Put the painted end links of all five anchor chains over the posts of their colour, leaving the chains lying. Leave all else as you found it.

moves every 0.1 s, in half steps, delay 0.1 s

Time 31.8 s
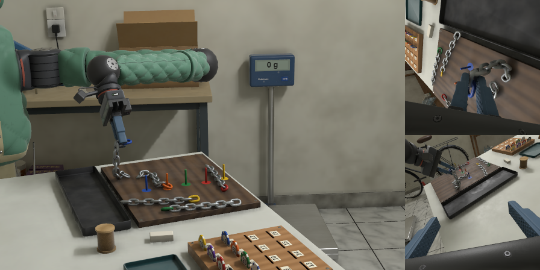C517 R351611641592539496493507400110e206671648 L444633656525575439472566570013e489607800

L533538453499534502500
L528528460499526502500
L523518466500518500500
L518510473498512499500
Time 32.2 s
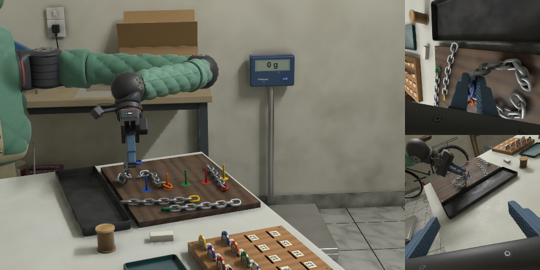C517 R351611641592539496493507400110e206671648 L451643644507576435492565575013e489613798

L513506479497508501500e497504481
L510502487500506500500
L508500492
L501498498500500500500
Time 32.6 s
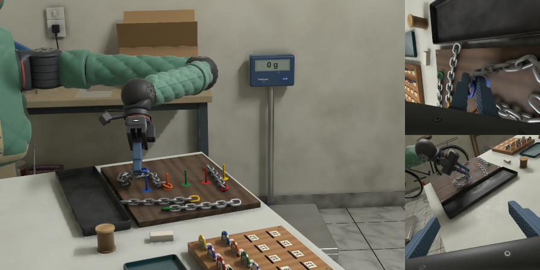C517 R351611641592539496493507400110e206671648 L454645640503576435497565576013e488613797

hold
hold
hold
L500500500
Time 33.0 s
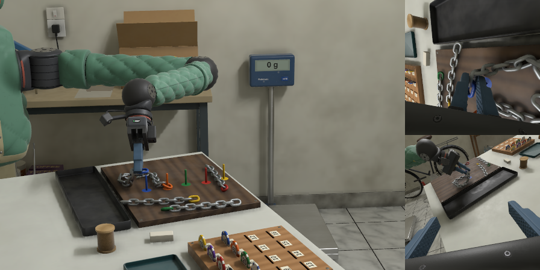C517 R351611641592539496493507400110e206671648 L454645640503576435496565575013e488613797

L502504501
L502506501
L502506501
L500506500
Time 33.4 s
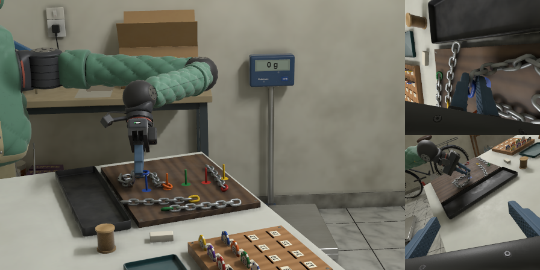C517 R351611641592539496493507400110e206671648 L454646640503576435496565576013e488613797

L499508502
L497508501
L497508501
L497508501
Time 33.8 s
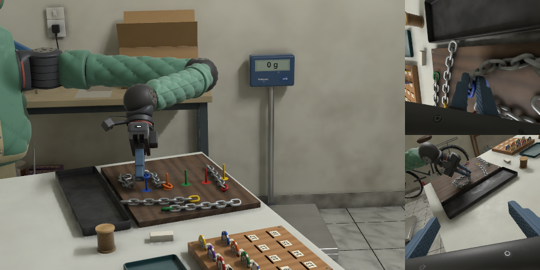C517 R351611641592539496493507400110e206671648 L455649640503576435496565575013e488615797

L499508502
L499508502500500500512
L497504501
hold
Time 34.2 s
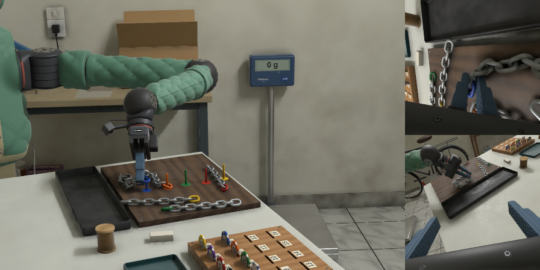C517 R351611641592539496493507400110e206671648 L455651640503576435496565576013e488616797

hold
hold
hold
hold
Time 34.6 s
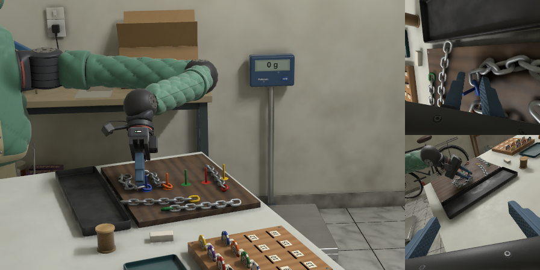C517 R351611641592539496493507400110e206671648 L455651640503576435496565575025e488616797

L498492504
L497484507500500500507
L495470511
L495460513500498500500
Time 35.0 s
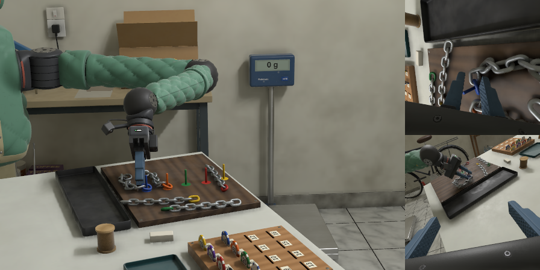C517 R351611641592539496493507400110e206671648 L455649641503576435496565576025e489615798

L505452513500488500500
L522450509500476500500
L549456503502458501500e496476479
L571468497504440502500
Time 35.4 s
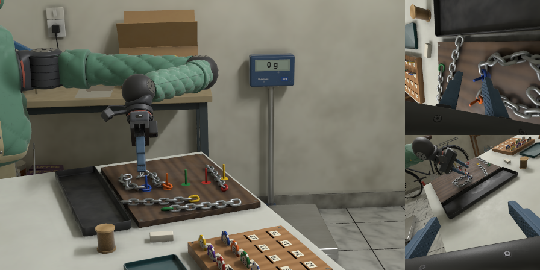C517 R351611641592539496493507400110e206671648 L457641643509576435489566575032e489612799

L588482496511428505500
L602494499517418511500
L599500502522416520500
L592502504524416530500
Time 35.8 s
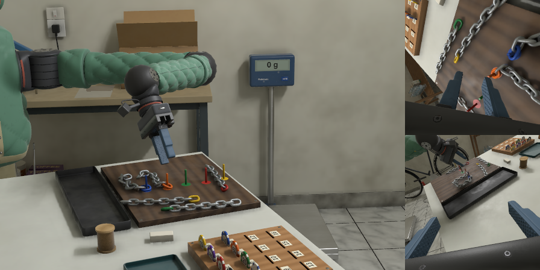C517 R351611641592539496493507401110e206671648 L476637642535581453449558563032e487607790

L585502503524418536500
L582504502522420542500
L569514501513426542500e472506421
L556522500507430540500e475510431
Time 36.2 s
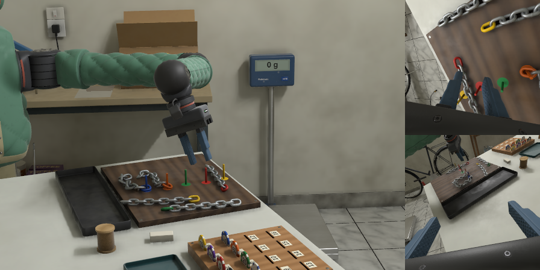C517 R351611641592539496493507400110e206671648 L495639642528596490408529526032e482605773

L541528500503440534500e478520448
L529532499500454526500e483528458
L516526498498472514500
L509516499499484508500
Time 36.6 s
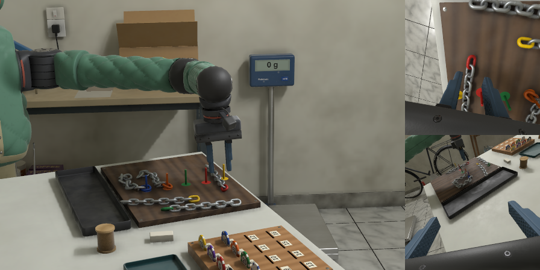C517 R351611641592539496493507400110e206671648 L505645642503600500402503482032e479609765

hold
L499498502
hold
hold
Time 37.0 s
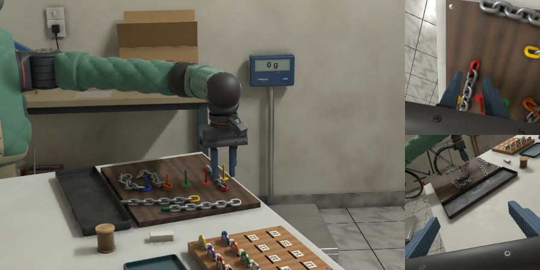C517 R351611641592539496493507400110e206671648 L507648641499600500403499475032e479610764

L497504501
L497512501500502500500
L497520501501504498500
L497526501499504497500
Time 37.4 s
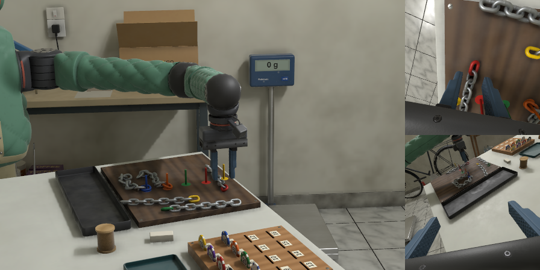C517 R351611641592539496493507400110e206671648 L507649641500600500403500476032e479611764

L497524503
L498520504
L499508502
L497502501500500500468
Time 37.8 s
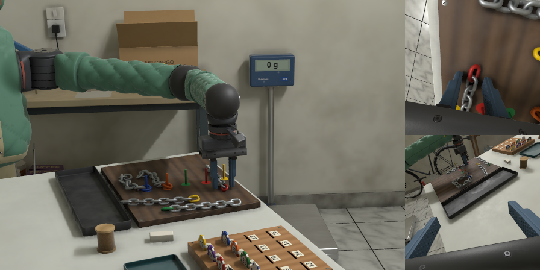C517 R351611641592539496493507400110e206671648 L507655641501600500403500478032e479613765

hold
hold
hold
hold
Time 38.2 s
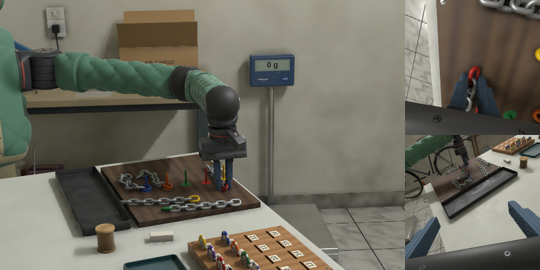C517 R351611641592539496493507400110e206671648 L507656641501600500403500478013e479614765

hold
L499494502
L498486504
L497476507499500502500
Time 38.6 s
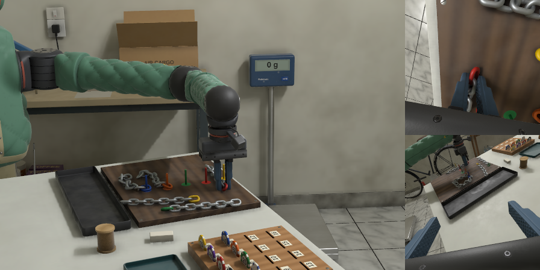C517 R351611641592539496493507400110e206671648 L507656641500600500403500478013e479614765

L494462515498496506500
L493450521497490512500
L489434526493484521500
L484426532488476528500
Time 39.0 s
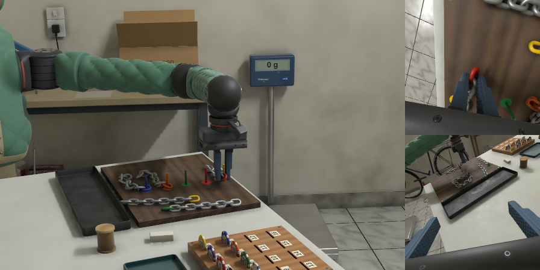C517 R351611641592539496493507400110e206671648 L506647645494600498404494473013e481611770

L473430539483470536500
L460442540480466544500
L446460542477462545500
L432476543474460541500
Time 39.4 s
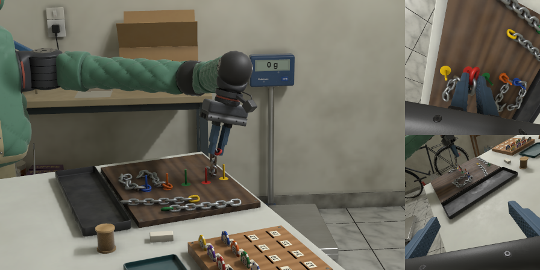C517 R351611641592539496493507400110e206671648 L500635652473595483416468456013e485613781

L425492545475460535500
L422504541477458529500
L439512527483458521500e508522586
L463516511490460513500
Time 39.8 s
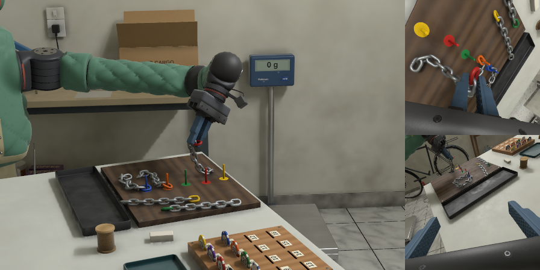C517 R352611641592539496493507400110e206671648 L485633661460580456443441443013e489622806

L490522494495462507500
L510526482497464501500
L528524475498468499500
L538524470498474499500
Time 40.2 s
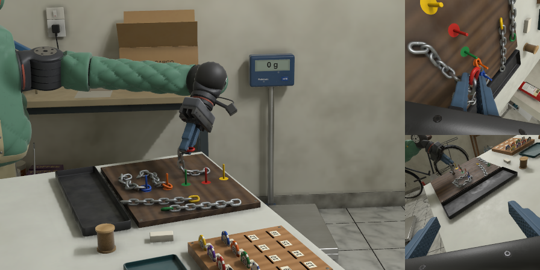C517 R352611641592539496493507400110e206671648 L483639659472576441468435432013e490624815

L535520473500482500500
L524516480500486500500
L514510488
L506504496
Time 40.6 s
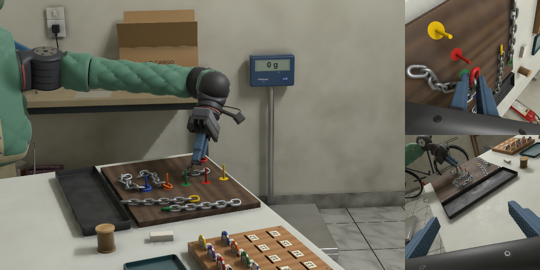C517 R352611641592539496493507400110e206671648 L490644654480576438477434428013e489625813

L501498498
L498496499500498500500
hold
hold
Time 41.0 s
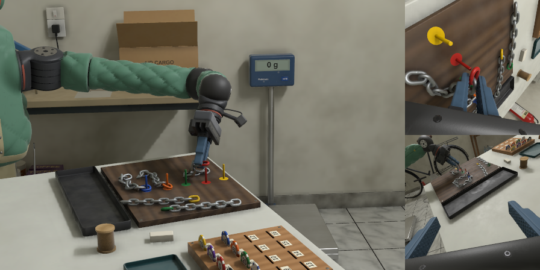C517 R352611641592539496493507400110e206671648 L491645653481576437478434428013e489625812

L499496502
L499500502
L501504503
L501506503
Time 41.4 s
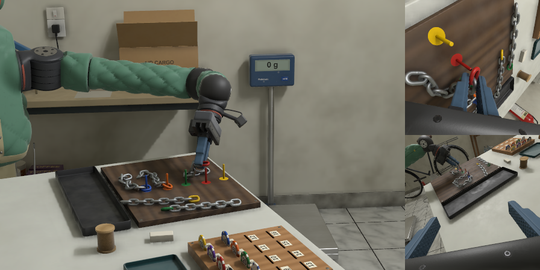C517 R352611641592539496493507400110e206671648 L491646654481575437478434428013e489625812

L499506502
L497506501
L497508501
L499510502501500498500
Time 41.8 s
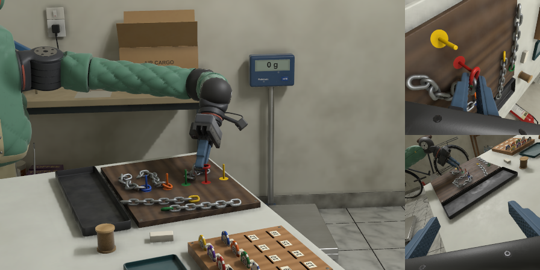C517 R351611641592539496493507400110e206671648 L492648653481575437478434428013e489626813

L497510501
L497514503
L497496501500500500500
hold
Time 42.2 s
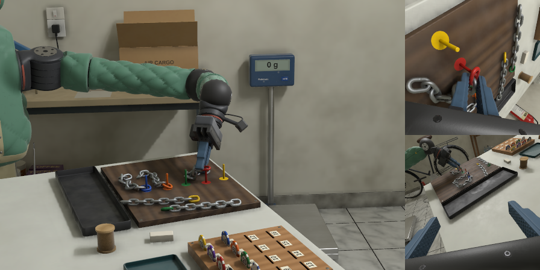C517 R351611641592539496493507400110e206671648 L492648653481575436478433429013e489627813

L497496503503500499500
hold
hold
hold
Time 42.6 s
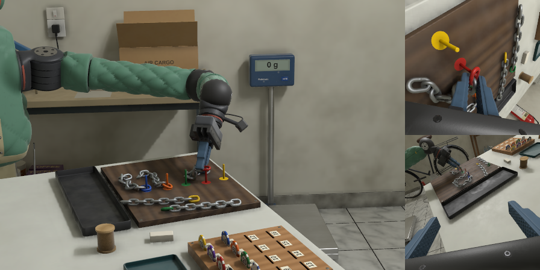C517 R352611641592539496493507400110e206671648 L492648653481575437477434428013e489627813

L497498501500498500500
L497496501500486500500
L498498499500470500500
L498500499502464501500
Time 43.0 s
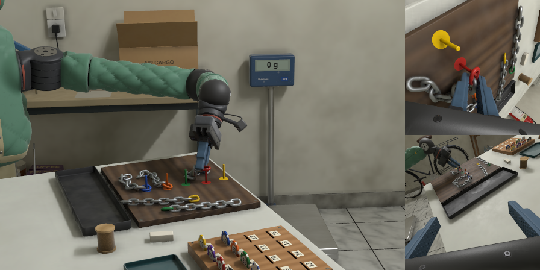C517 R352611641592539496493507400110e206671648 L492648653484575436481434428013e489626813

L496502498502466501500
L496506500501478498500
L497510501
L497496501500500500512
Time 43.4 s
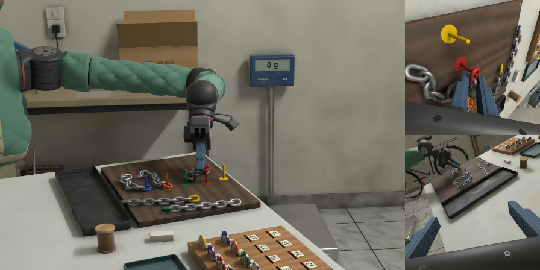C517 R351611641592539496493507400110e206671648 L492649652499574433498433426013e489626815

L497496501
hold
hold
hold
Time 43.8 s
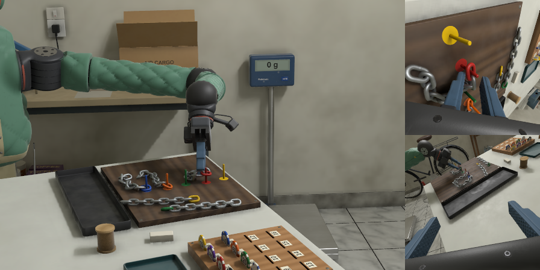C517 R352611641592539496493507400110e206671648 L492649653499574433498433426025e489626815

hold
hold
L497490503
L495484507500500500507
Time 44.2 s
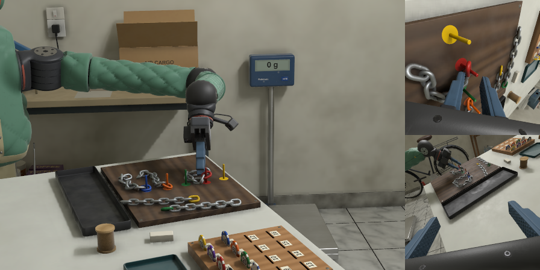C517 R352611641592539496493507400110e206671648 L492649653499575434498434425025e489625815

L494470510
L492460508
L490454494500496500500
L487458473503492499500
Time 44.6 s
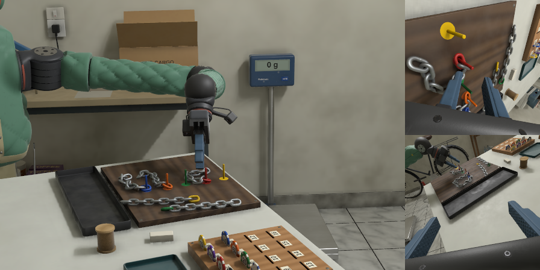C517 R351611641592539496493507400110e206671648 L491642654499575433498433425032e490623814

L486468444511488500500
L487482423522484500500
L488496415536482502500
L488502415548482505500e460462321
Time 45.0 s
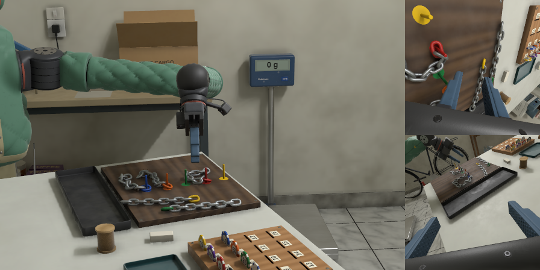C517 R351611641592539496493507401110e206671648 L489638643504580440505440420032e488621799

L489512424557482509500e444452312
L486520436561482510500e431448317
Re503500503 L486526455551486508500e431452350
L491528470539490505500e436472382
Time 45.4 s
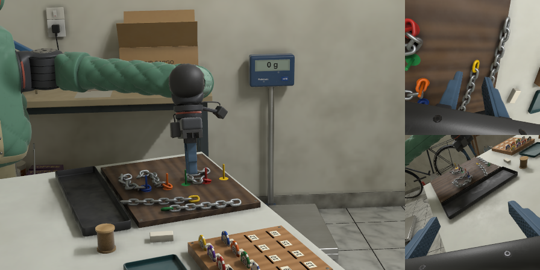C517 R352611641592539496493507400110e206670648 L487642624503598482520482404032e475608757

L497526486527492503500e449496414
L497518492516496502500e463502443
L501506498506498500500e477506467
Le484508476
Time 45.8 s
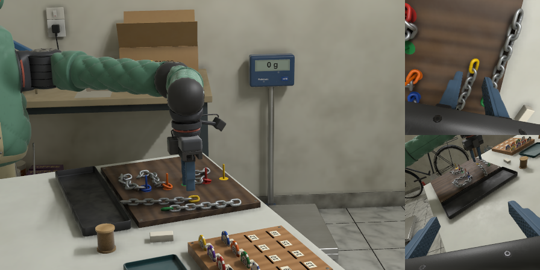C517 R351611641592539496493507400110e206671648 L486647621500600499525499403032e469607747

hold
L499496502
hold
hold
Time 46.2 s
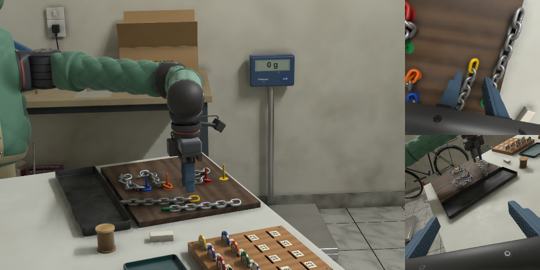C517 R351611641592539496493507400110e206671648 L486647620500600500525500403032e469607746

L501498503
hold
L500498504
hold
hold
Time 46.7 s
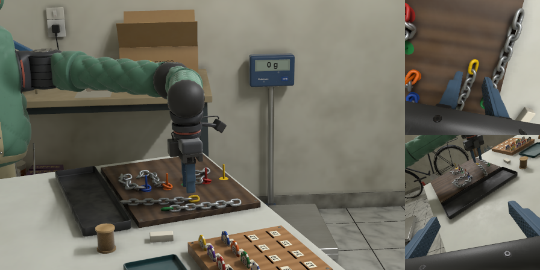C517 R351611641592539496493507400110e206671648 L486648621501600500525500403032e469607746

hold
L499504502
L499512502
L497520501499500502500
L497526501
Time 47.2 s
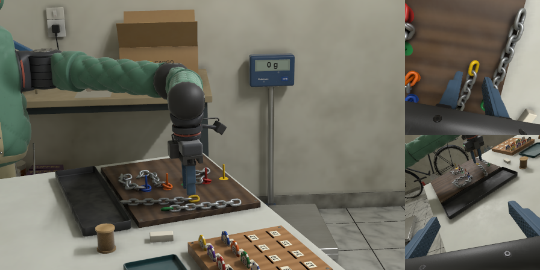C517 R351611641592539496493507400110e206671648 L486650621500600500525500403032e469609746

L499524502
L499520502
L499510502
L499502502500500500468
